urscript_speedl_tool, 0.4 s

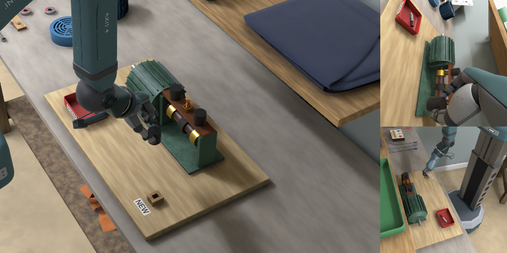R -51 963 1025, 47 88 -8, 17 1 99, 13, tips 15 26 124, 15 64 125, 7 44 65. Camera 1979, 2 68 74, 100 -3 0

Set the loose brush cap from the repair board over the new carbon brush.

speedl(in_tool([-0.112, 0.180, -0.028, -0.02, 0.01, -0.02]), a=5)
rq_move(254)
set_thumb([0.000, 0.000, 0.000])
set_index([0.000, 0.000, 0.000])
set_middle([0.000, 0.003, -0.007])
